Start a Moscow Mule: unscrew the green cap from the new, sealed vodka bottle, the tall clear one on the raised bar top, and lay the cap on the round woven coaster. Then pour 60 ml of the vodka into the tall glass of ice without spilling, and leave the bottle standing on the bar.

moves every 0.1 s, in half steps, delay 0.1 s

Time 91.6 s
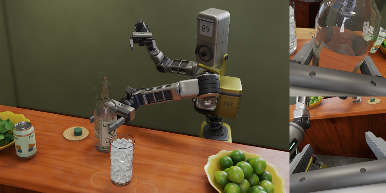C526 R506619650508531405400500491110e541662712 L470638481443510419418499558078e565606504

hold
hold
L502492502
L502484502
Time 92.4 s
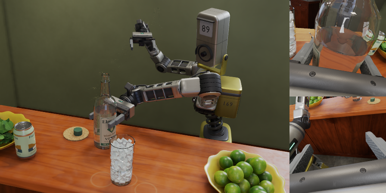C526 R506619650508531405400500491110e541662712 L469633481442510419418497558078e566605505

L484478486513498522500
L480486485517498526500
L478492485519500530500
L476494483519500532500
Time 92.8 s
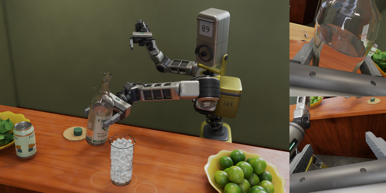C526 R506619650508531405400500491110e541662712 L465630477442509419420477555078e565608503

L476494483519498530500
L476494485519498530500
L476494485521500531500
L478494483521500531500
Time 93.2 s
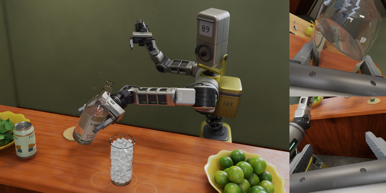C526 R506619650508531405400500491110e541662712 L459630473441508420427452549078e561614499

L478494483521498529500
L478494485519498530500
L478492485519500532500
L478492483519500532500
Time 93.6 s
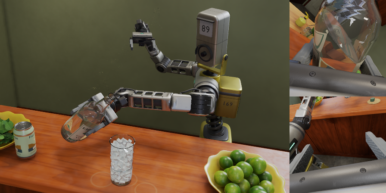C526 R506619650508531405400500491110e541662712 L453630469440506420440430539078e557620497

L480492483521500529500
L482492484521500529500
L486492486519500530500
L492492488517498528500
